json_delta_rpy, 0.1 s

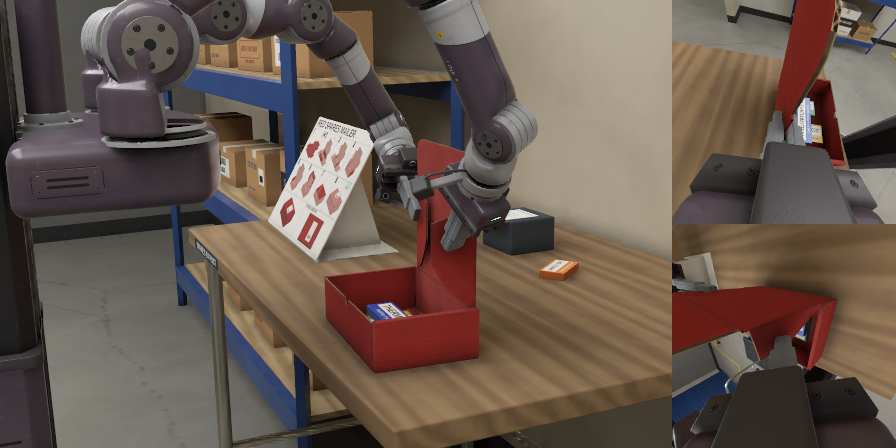R 478 -111 187, 0 64 -77, 21 -75 -63, 0. L 524 110 183, -9 -85 -53, -100 7 5, 7. Base. Camera -56 -1198 494, 30 93 -23, 95 -32 -3

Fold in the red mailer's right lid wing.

{"right": {"position": {"x": -0.1, "y": 0.8, "z": 0.3}, "rotation": {"roll": 0.0, "pitch": 0.1, "yaw": -0.2}}, "left": {"grip": 0.05}}
